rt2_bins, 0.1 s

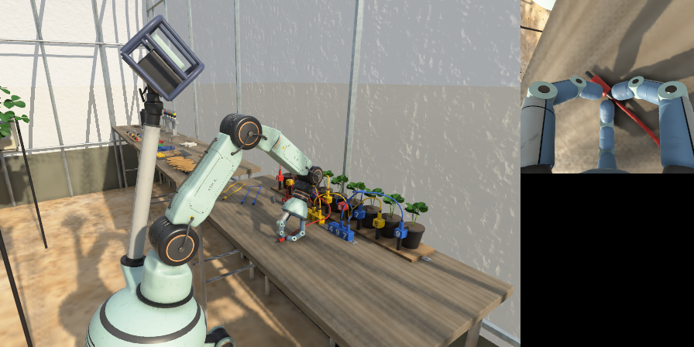R 359 -17 7, -56 -14 -82, 79 20 -58, 14, tips 0 -15 133, 13 7 133, -13 7 133. Base. Camera -232 -827 561, 50 81 -30, 85 -52 -1

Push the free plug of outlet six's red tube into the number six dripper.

0 128 128 128 128 128 128 246 128 128 128 128 128 128 129 128 128 128 128 128
